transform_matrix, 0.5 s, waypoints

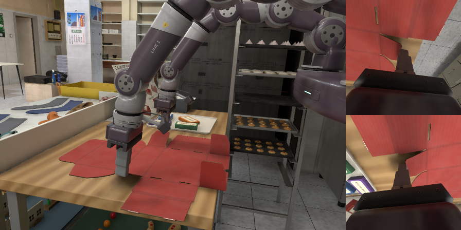R 565 -181 50, 7 -2 -100, 2 100 -2, 0. L 572 188 50, 11 0 -99, 2 100 1, 0. Base. Camera 326 734 347, 21 -94 -25, -97 -23 4
right matrix: -0.997 0.017 0.074 0.565 0.016 1.000 -0.021 -0.181 -0.074 -0.020 -0.997 0.050; gripper: 0.000
left matrix: -0.994 0.020 0.110 0.572 0.021 1.000 0.005 0.188 -0.110 0.007 -0.994 0.050; gripper: 0.000
base: 0.000 0.000 0.000

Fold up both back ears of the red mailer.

right matrix: -0.998 0.015 0.065 0.559 0.015 1.000 -0.009 -0.197 -0.065 -0.008 -0.998 0.016
left matrix: -0.994 0.021 0.108 0.567 0.017 0.999 -0.036 0.203 -0.108 -0.034 -0.994 0.017
